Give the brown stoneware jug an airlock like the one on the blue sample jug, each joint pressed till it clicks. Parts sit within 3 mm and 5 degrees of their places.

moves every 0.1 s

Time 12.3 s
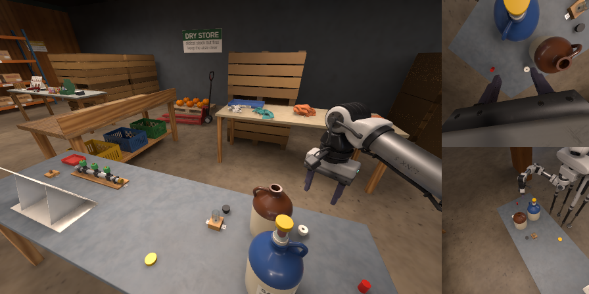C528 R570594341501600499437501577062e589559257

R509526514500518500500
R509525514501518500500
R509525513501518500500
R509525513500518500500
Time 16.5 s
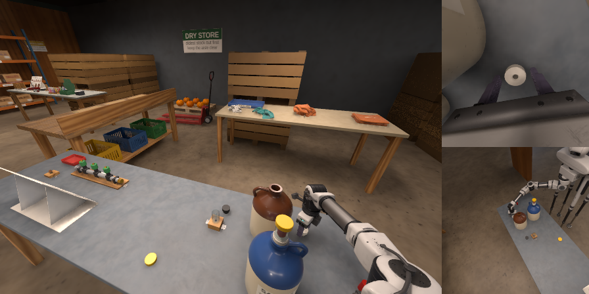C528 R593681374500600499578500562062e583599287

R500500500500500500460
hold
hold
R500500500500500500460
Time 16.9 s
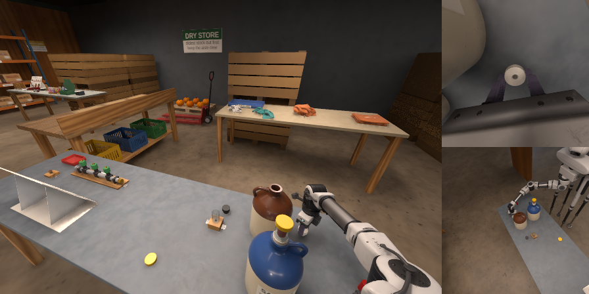C528 R593681374500600499578500562041e583599287

R500500500500500500490
R500500500500500500490
R500492500500500500490
R500479500
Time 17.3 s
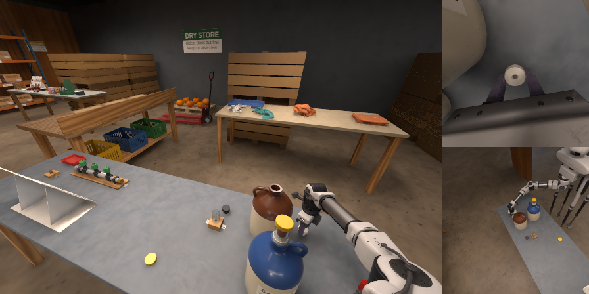C528 R593678374500600499578500562041e583599287

R500465500
R500455500
R499449500
R499447500
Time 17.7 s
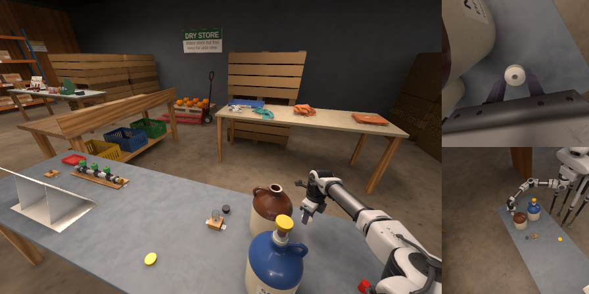C528 R593659374501600499578500562041e585589285

R496447501
R493447501
R489448502
R484450502
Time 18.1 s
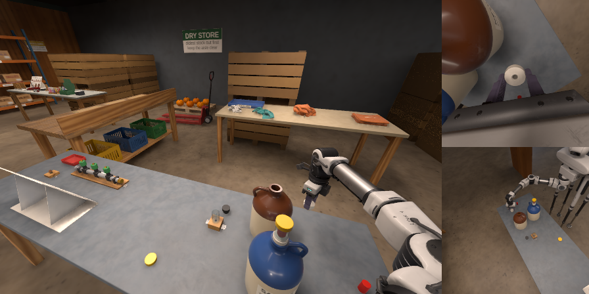C528 R589637375501600499578500562041e584577285

R478452503
R472455504
R467459505
R463463505501500501500
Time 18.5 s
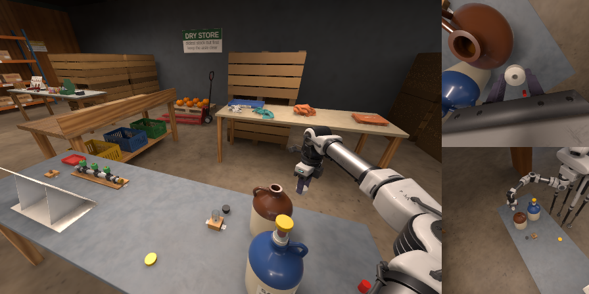C528 R579620376501600499578500562041e582567287

R460467505
R458469506
R459475506
R462482506
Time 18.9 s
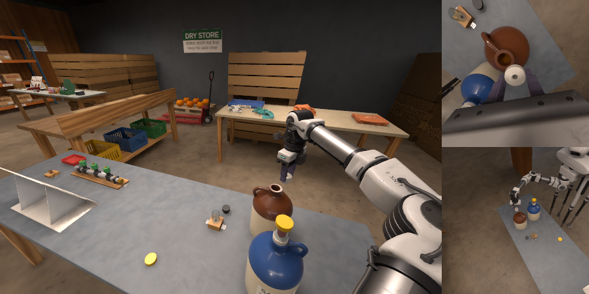C528 R560606379500600500578500562041e577560290

R471494504
R482507502
R492512501
hold
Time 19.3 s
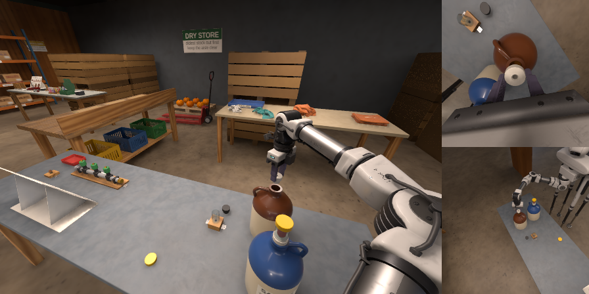C528 R553608380500600500578500562041e575560293

hold
R500500500
hold
R501502499
R503503498
